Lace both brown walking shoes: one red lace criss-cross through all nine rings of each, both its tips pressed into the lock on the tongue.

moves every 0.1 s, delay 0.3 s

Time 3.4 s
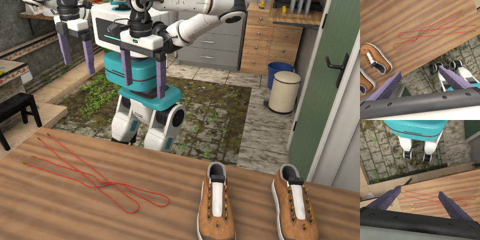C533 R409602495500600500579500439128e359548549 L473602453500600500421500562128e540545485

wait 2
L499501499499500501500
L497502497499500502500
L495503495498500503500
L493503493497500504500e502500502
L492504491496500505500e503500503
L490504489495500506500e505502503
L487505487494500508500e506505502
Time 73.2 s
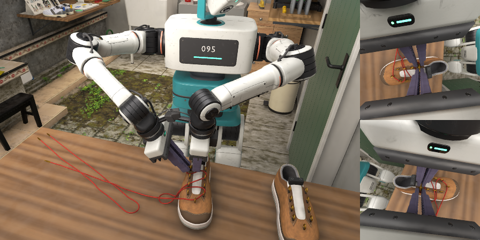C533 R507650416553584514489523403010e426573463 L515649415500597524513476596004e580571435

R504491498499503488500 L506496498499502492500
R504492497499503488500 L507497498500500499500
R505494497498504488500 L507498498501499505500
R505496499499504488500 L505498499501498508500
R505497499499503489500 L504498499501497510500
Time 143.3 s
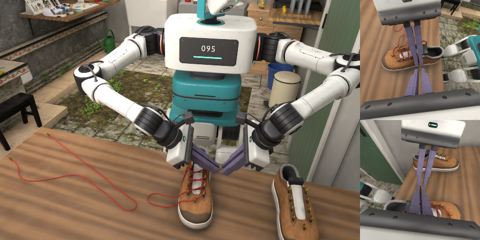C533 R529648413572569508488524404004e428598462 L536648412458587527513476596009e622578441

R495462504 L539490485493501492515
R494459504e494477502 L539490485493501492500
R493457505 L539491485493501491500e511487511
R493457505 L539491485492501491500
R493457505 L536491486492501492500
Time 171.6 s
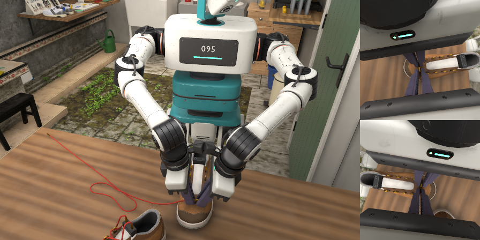C533 R509659392522596515490518402005e463587449 L516659391471593520513483598010e585586433

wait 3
R500500500500500500510
R500500500500500500505
hold
hold
R500499500 L501499500
R499496499 L502499500
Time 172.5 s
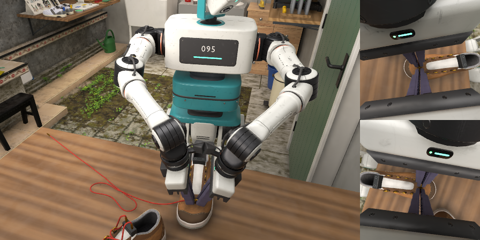C533 R509659392522596515489517402008e463587449 L516659391471593521513483598004e586586433

R500492499 L504499500
R500490499 L506499499
R503489497500501498500 L508498498
R508489495500502496500 L508498499
R512492495499502494500 L508498499501499501500
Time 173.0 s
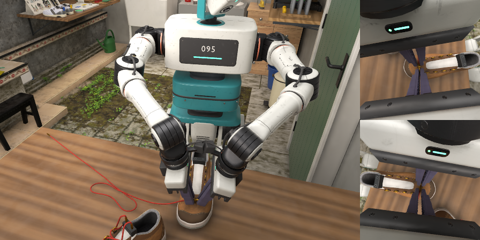C533 R509657391522596515489517402010e463586449 L517659391471593520513483598004e587586433

R513497496499502493500 L509498498501499505500
R512502497499502494500 L509498497501499509500
R511505498 L508497495502498512500
R508506500 L505497496502498511500
R504507501
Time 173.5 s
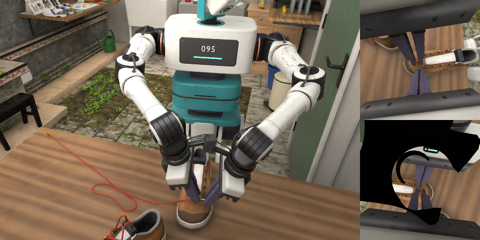C533 R514653389530594513488518402010e463585449 L522658390467592521513482598004e592586433

R501506501
R500504500
R500502500
hold
hold
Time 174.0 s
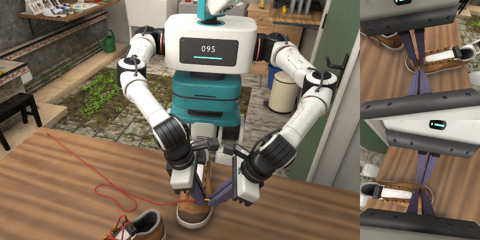C533 R517656389533594513488517402010e464587449 L524657388455586522513482598004e599589433

hold
R500500500500500500490
hold
hold
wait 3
L500500500500500500510
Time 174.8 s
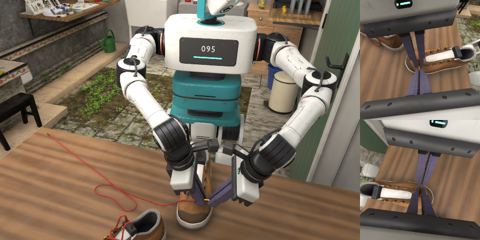C533 R517656389533594513488517402010e464588449 L524657388455587522513482598004e599589433

L500500500500500500506
hold
hold
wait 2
R500498500 L501497500
R500494500 L503493499
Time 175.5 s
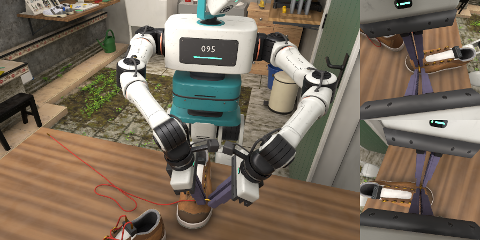C533 R517656389533594513488517402004e464587449 L524657389455587522513482598010e599589433

R499489501500500501500 L504489501500500500514
R497486504501499504500 L505486504
R494488509501498507500 L505488507
R491493513502498511500 L504493509
R489499514502498512500 L501499511
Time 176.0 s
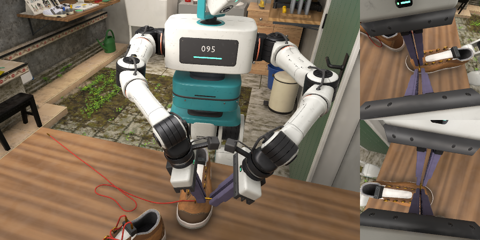C533 R517654389532594512487517402004e464586449 L525654389455587522513482598010e600588434

R491504512502498511500 L499503511
R492507510502499508500 L498504509
R496506507501499505500 L499504506
R497503503500499503500 L499503503
R499501501 L500501501500500499500
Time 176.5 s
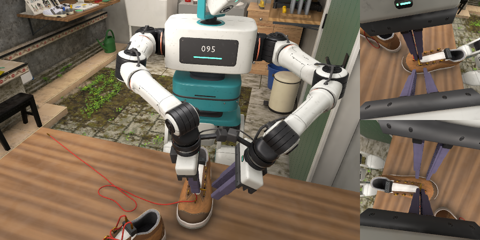C533 R513651395514598516488518402004e465581449 L526651394455587521513483598024e606585435

hold
L499500500500500500500
hold
hold
hold
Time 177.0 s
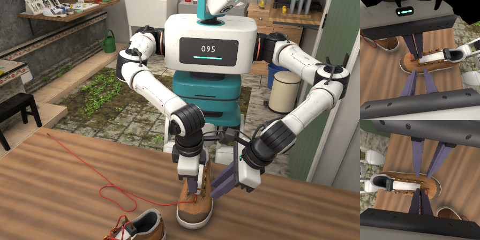C533 R511653397509598517488518402004e465581449 L526652395456587521513483598024e607586435

hold
R500500500499500506500 L498501501501499505486
R500501500499499511500 L496503501501498511500
R500501500498498515500 L496504502502497515500
R499501499498498516500 L496503501502497516500
R499501499498499514500 L496503501502498512500
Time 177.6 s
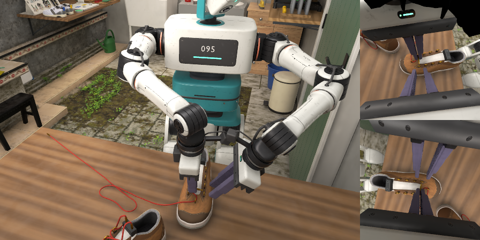C533 R511653397504599516487516402004e466581449 L525653395451584522513482598024e608587435

R500501500499499509500 L497503501501499508500
R502503500500500501500 L498503500500500501500
R504504500501500494500 L499505500499501495500
R505505499502501490500 L499505500499501491500
R507505500502502488500 L499506501498502488500
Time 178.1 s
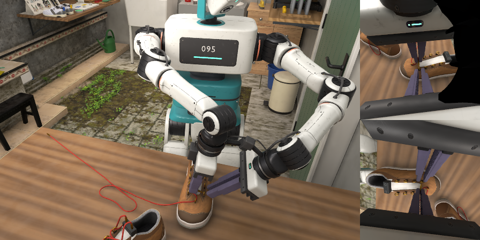C533 R511653397482597513487511401004e481581450 L523655396434572522513483598010e615595438

R508505500501502487500 L499506500498502487500
R507504500501502487500 L499505500499502488500
R504503500500501491500 L500503500499501491500
R503502500500501494500 L500502500499501495500
R502501500
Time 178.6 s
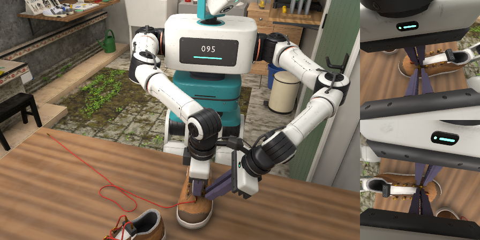C533 R515656397501599516487516402004e474582449 L522658396449583522513482598010e609591436

L500500500500500499500
hold
hold
L500500500500500500490
hold
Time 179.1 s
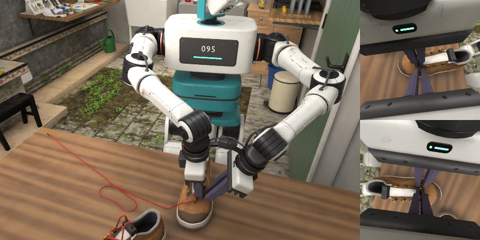C533 R516657397509598516487517402004e469584449 L522658396455587521512482598010e605589434

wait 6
R500500500500500500510
R500500500500500500506
hold
hold
hold
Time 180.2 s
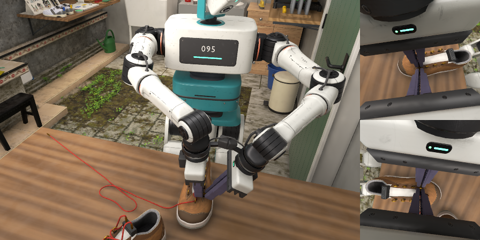C533 R516657397509598516487517402004e469584449 L522658396456587521513482598004e605589434

hold
R500498500 L501501500
R499496499 L502501500
R499493499 L504501500
R500490498 L506501500
R504489498500500499500 L508502500
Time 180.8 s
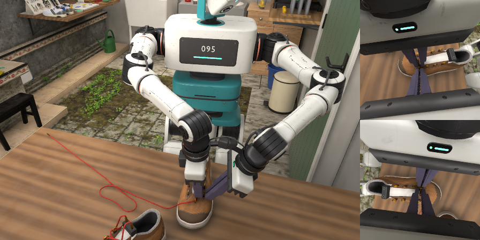C533 R516656397509598516487517402010e469584449 L523658396456587521512482598004e605589434

R510491497 L508502499
R513495497499500498500 L508501499
R515500498498500498500 L509499499499500498500
R513504499499500498500 L510496498499500497500
R511506500 L510492497499500496500
